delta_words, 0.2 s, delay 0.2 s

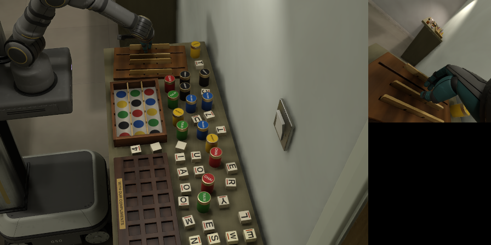R -112 1077 1352, 1 100 6, 16 -6 98, 12, tips 13 27 105, 17 51 105, 4 52 106. Base. Camera 1139, 2 74 67, 100 -3 0

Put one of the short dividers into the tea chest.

R right 8 down 6 away 53 ccw 14 open 1i500501500m500500500 B500500500
